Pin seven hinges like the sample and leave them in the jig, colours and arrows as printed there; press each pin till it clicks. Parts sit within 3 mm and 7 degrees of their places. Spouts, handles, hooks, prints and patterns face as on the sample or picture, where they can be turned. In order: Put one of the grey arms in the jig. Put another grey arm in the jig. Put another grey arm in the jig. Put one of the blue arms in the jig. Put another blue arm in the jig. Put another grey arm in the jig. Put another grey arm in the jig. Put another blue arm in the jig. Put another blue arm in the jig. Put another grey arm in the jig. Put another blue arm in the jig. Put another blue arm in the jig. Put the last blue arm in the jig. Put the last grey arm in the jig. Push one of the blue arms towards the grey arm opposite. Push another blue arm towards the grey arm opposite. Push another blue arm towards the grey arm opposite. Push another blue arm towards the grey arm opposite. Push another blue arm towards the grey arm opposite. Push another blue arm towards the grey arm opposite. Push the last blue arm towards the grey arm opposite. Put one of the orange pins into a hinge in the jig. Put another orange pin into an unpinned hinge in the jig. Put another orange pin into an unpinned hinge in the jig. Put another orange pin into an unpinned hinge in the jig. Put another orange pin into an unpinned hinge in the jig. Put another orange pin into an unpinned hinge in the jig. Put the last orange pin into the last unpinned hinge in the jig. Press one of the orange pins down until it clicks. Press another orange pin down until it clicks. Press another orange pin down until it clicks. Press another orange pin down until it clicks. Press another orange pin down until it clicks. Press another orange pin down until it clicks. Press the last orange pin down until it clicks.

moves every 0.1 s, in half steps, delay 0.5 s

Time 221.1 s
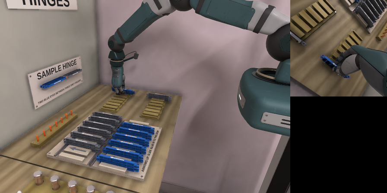C525 R475595476516580558479560423004t516537625i524556626m507556625e532489427

R518486450500580500500
R518494450500582500500
R519498449500582500500
R521500450500582500500m499496499
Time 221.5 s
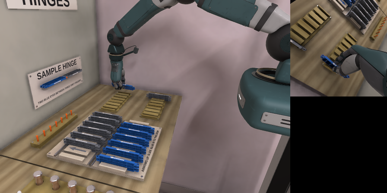C525 R476587473522580556471560426004t516537625i524556626m507556625e533482425

R522500452500580500500
R523500453499580499500
R523500453499582499500
R523500453500582500500
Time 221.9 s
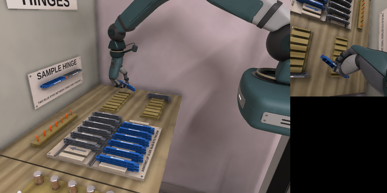C525 R480583462548580536436560452004t516537625i524556626m507556625e535475421

R525500452500582500500
R526498450500582500500
R528500452500582500500
R529500450500582500500
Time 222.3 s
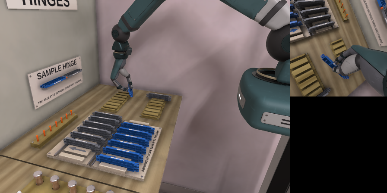C525 R485583450560580503420560496004t516537625i524556626m506555626e537469418

R530500449500582500500
R530500446500580500500
R532500444499580499500
R532502444499580499500
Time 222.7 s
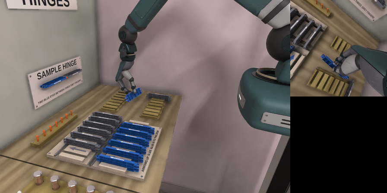C525 R490583439551580469432560541004t516537625i524556626m506555626e541462415

R530508446500576500500
R529516450500568500500
R521524462499550499500
R512528476499530499500
